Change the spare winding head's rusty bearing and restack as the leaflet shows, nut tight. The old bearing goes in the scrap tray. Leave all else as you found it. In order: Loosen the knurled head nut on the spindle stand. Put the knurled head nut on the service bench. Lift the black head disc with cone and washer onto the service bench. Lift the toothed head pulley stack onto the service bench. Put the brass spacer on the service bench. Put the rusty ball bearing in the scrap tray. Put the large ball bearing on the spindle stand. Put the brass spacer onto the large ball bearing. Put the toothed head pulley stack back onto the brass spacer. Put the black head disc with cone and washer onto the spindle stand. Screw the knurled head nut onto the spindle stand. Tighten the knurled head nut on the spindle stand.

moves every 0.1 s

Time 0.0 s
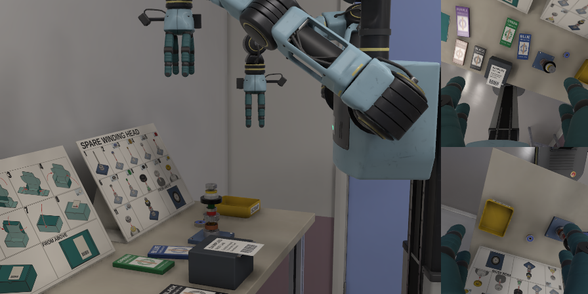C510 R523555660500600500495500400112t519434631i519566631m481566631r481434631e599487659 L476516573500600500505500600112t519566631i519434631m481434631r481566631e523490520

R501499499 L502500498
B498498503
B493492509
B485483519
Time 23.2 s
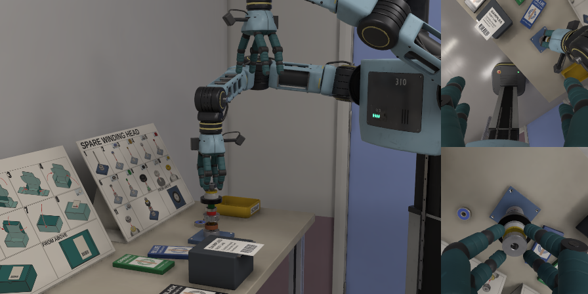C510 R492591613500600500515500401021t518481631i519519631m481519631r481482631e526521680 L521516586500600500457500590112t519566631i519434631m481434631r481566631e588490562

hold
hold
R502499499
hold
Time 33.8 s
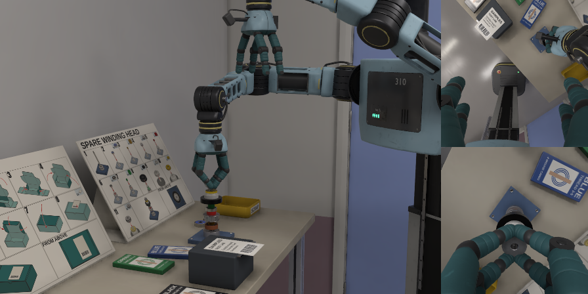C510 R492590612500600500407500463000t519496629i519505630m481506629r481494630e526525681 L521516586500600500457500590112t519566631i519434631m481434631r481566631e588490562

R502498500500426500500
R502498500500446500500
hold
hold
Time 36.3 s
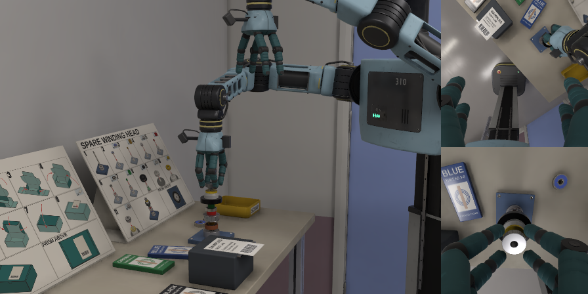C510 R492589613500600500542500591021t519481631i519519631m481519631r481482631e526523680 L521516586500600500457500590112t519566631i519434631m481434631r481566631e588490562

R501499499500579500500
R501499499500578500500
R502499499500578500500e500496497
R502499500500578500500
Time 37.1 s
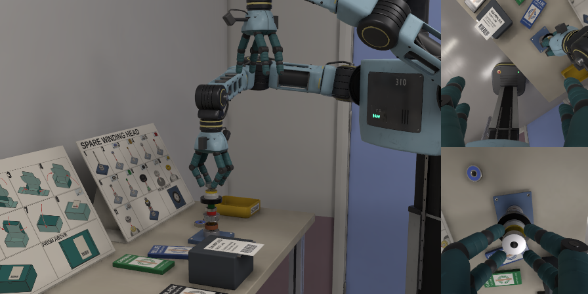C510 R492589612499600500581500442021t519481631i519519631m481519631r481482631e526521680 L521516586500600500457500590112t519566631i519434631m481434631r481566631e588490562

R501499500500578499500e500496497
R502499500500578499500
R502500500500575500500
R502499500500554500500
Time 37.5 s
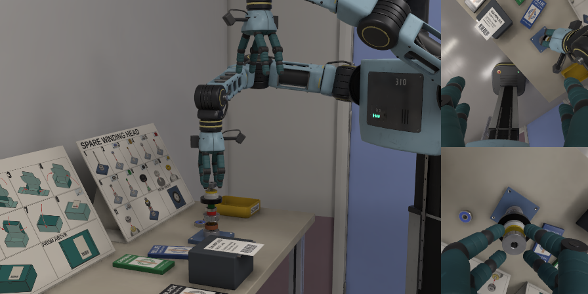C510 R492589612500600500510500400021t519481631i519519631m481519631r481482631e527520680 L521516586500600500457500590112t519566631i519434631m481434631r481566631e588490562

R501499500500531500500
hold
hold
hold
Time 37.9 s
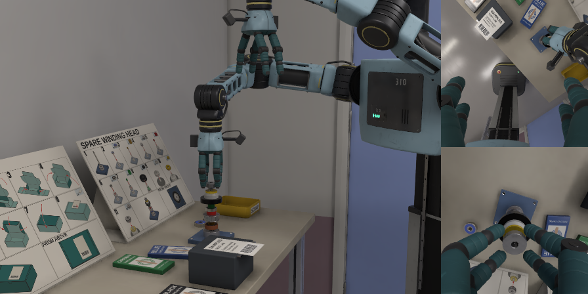C510 R492589613500600500492500400021t519481631i519519631m481519631r481482631e527520680 L521516586500600500457500590112t519566631i519434631m481434631r481566631e588490562

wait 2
R502499500500498500500t500505500i500495500m500495500r500505500
R502499500500495500500
R502499499500489500500i500495500
R502499499500480500500t500505500i500495500m500495500r500505500
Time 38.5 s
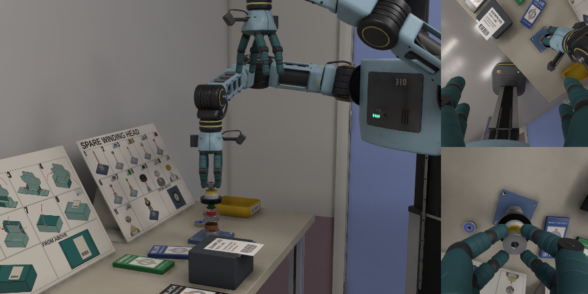C510 R492589613500600500497500400013t519486631i519514631m481515631r481486631e527520680 L521516586500600500457500590112t519566631i519434631m481434631r481566631e588490562

R501499499500462500500t500505500i500495500m500495500r500505500
R501499500500444501500i500495500m500495500
R502499500500431501500t500505500i500495500m500495500r500505500e500501500
R502499500500425500500t500505500i500495500m500495500r500505500
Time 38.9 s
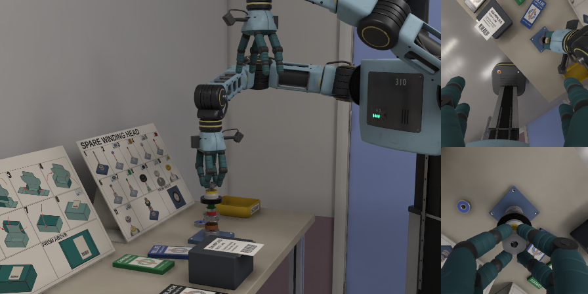C510 R492589612500600500547500412003t519490631i519510631m481510631r481489631e526521680 L521516586500600500457500590112t519566631i519434631m481434631r481566631e588490562

R502500500500422500500i500500499m500494500r500500499
R502500500500421500500t500501499i500497499m500497499r500503499
R502500500500421501500t499504497i500491496m500492496r500509496
R502500500500421501500t499508496i500485494m500486493r500515494
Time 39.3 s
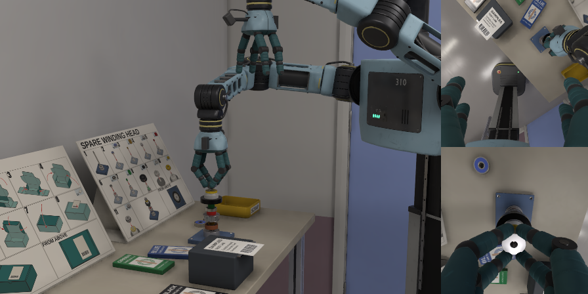C510 R492589612500600500598500480001t519492631i519509631m481509632r481490631e526522680 L521516586500600500457500590112t519566631i519434631m481434631r481566631e588490562

R501499500500421501500t499511495i500483492m500483491r500518492e499500497
R501499500500421500500m500485492
R502499499500422500500
R502499499500422500500
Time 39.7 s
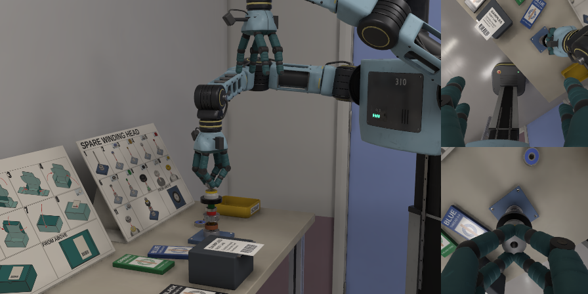C510 R492589613500600500578500563000t519494630i519507631m481505630r481493631e526522680 L521516586500600500457500590112t519566631i519434631m481434631r481566631e588490562

R502499500500422501500
R502499500500421501500
R502499500500421501500
R502498499500421500500
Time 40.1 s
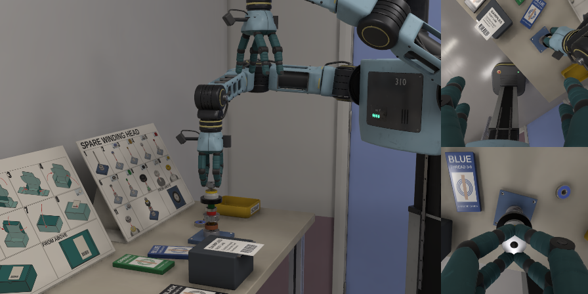C510 R492589613500600500502500600000t519494630i519507631m481505630r481493631e526523681 L521516586500600500457500590112t519566631i519434631m481434631r481566631e588490562

R502498499500421500500e500501499
R502497499500421500500
R502496499500421500500
R502496499500426500500
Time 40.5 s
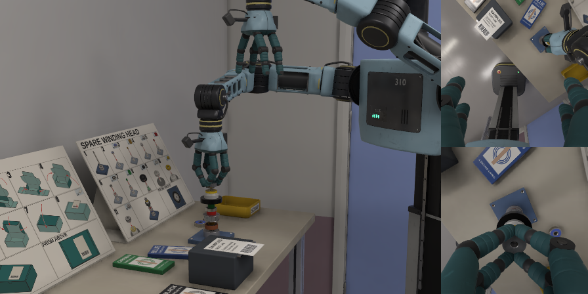C510 R492589613500600500424500565000t519495630i519507631m481505630r481493631e526524681 L521516586500600500457500590112t519566631i519434631m481434631r481566631e588490562

R502496500500446500500
R502496500500469500500
hold
hold
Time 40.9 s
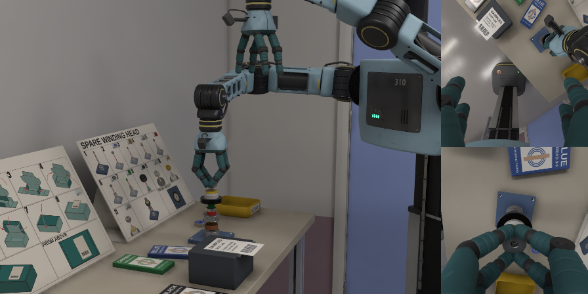C510 R492589612500600500403500523000t519495630i519507631m481505630r481493631e526525681 L521516586500600500457500590112t519566631i519434631m481434631r481566631e588490562

hold
hold
hold
hold
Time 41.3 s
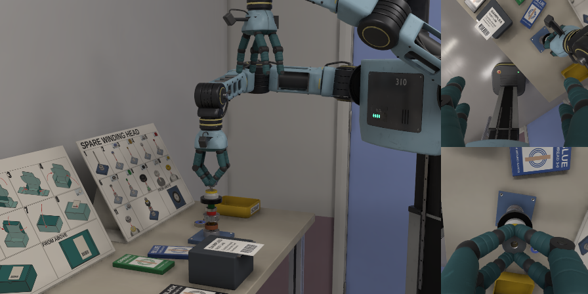C510 R492588613500600500403500522000t519495630i519507631m481505630r481493631e526524681 L521516586500600500457500590112t519566631i519434631m481434631r481566631e588490562

hold
hold
hold
R501493499
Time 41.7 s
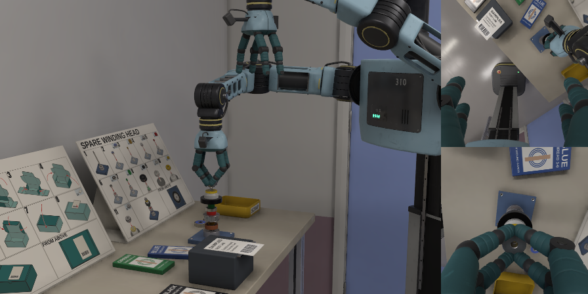C510 R492588613500600500403500523000t519495630i519507631m481505630r481493631e526524681 L521515586500600500457500590112t519566631i519434631m481434631r481566631e588490562

R502488496
R507490486500501500500
R514499474500502500500
R519515464500503500500e496502471
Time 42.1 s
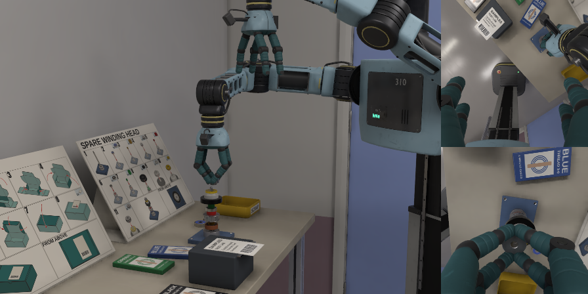C510 R494587608500600500403500524000t519495630i519507631m481505630r481493631e526524678 L521516586500600500457500590112t519566631i519434631m481434631r481566631e588490562

R522529458500505500500
R522540458500506500500
R521547460500506500500
R519552464499506500500
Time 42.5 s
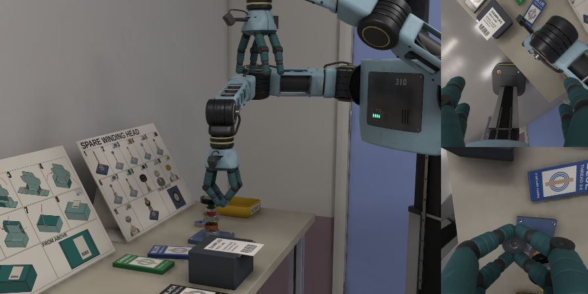C510 R500600594501600501405501530000t519495630i519507631m481505630r481493631e525527666 L521516586500600500457500590112t519566631i519434631m481434631r481566631e588490562

R518555466499506501500
R516555470499506501500
R514553475499505501500
R511545482
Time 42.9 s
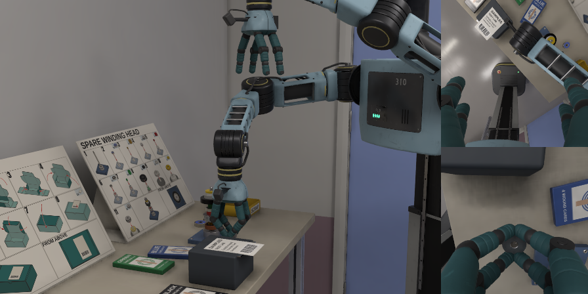C510 R505617585501600501407501536000t519495630i519507631m481505630r481493631e526536655 L521516586500600500457500590112t519566631i519434631m481434631r481566631e588490562

R507535489499502501500
R504524495
R502516499
hold
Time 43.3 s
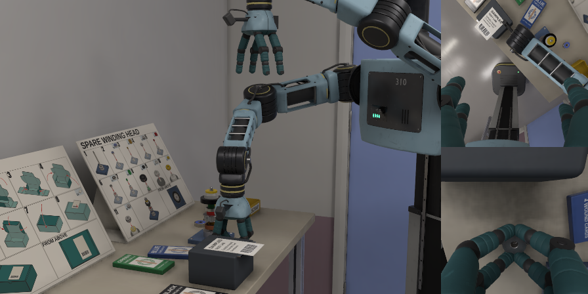C510 R506625583501600500407501537000t519495630i519507631m481505630r481493631e528541651 L521516586500600500457500590112t519566631i519434631m481434631r481566631e588490562

R501504500
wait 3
R502502500r500514493
Rt500499499i500496497m500497498r500504497
Rt500481502i500516501m500517502r500485501
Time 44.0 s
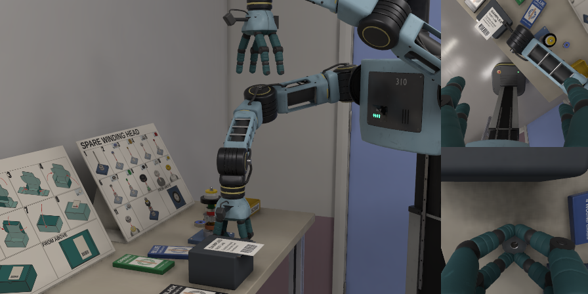C510 R506626583500600500407500537000t519494630i519507630m481506630r481493630e528542651 L521516586500600500457500590112t519566631i519434631m481434631r481566631e588490562

R501502500t499470502i500529501m500530502r500471501
Rt499469501i500532501m500533501r500468501
R501498500t500481500r500478500
R502489500t500492499i500513499m500516498r500490499
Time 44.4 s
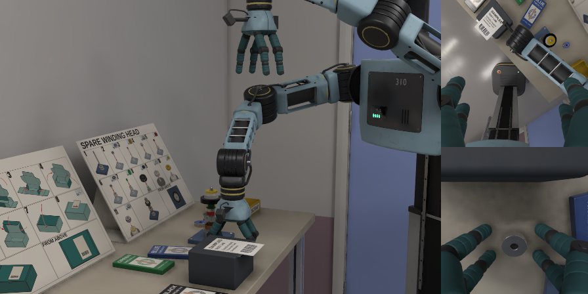C510 R506626583500600500407500537055t518463631i519535631m481534631r481465632e528542651 L521516586500600500457500590112t519566631i519434631m481434631r481566631e588490562

R501476501i500504499m500505499
R499459505t500501500m500500501
R496446511t500501500i500499500m500498501
R493437518
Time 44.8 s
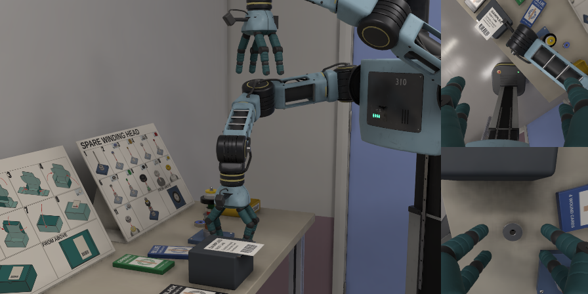C510 R505616584500600499407500537060t519462631i519539631m481539631r481462631e526537655 L521516586500600500457500590112t519566631i519434631m481434631r481566631e588490562

R490435524
R487437531m500499500
R484441536
R481452543
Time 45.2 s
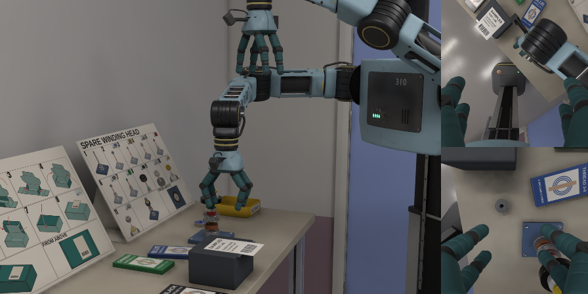C510 R501596593500600499407500537060t519462631i519538631m481538631r481462631e525527666 L521516586500600500457500590112t519566631i519434631m481434631r481566631e588490562

R479466548e503483538
R479492548
R481514543
R487527530
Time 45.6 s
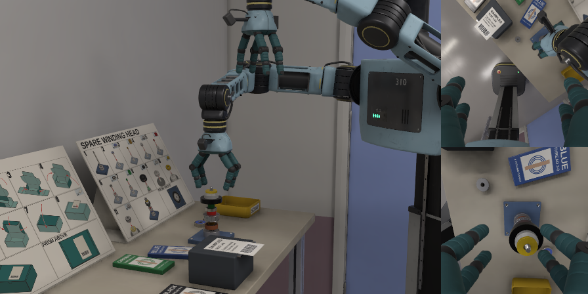C510 R494590608500600499407500537060t519462631i519538631m481538631r481462631e526524677 L521515586500600500457500590112t519566631i519434631m481434631r481566631e588490562

R493530517
R498524507
R501517502
R502509501
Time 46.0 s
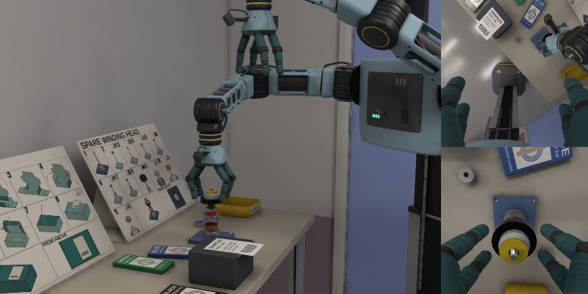C510 R492598612500600500407501537060t519462631i519538631m481538631r481462631e526528679 L521516586500600500457500590112t519566631i519434631m481434631r481566631e588490562

hold
hold
hold
hold
Rt500506500i500494500m500494500r500506500
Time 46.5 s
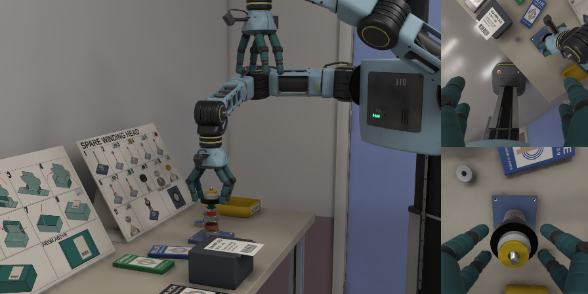C510 R492600613500600500407500537060t519462631i519538631m481538631r481462631e526528680 L521516586500600500457500590112t519566631i519434631m481434631r481566631e588490562

Rt500512500i500488500m500488500r500512500
Rt500512500i500488500m500488500r500512500
Rt500511500i500488500m500488500r500512500
Rt500501499i500497499m500497499r500502499
